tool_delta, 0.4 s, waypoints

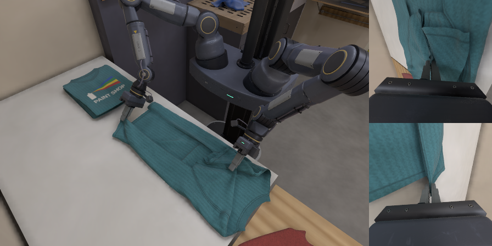R -275 723 667, -49 71 -51, -48 -71 -52, 4. L 186 720 411, -48 71 -52, 58 70 41, 3. Base. Camera 756, 0 75 66, 100 0 0

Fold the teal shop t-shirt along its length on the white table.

R500501494500501501516 L500500500500500500497 B500500500
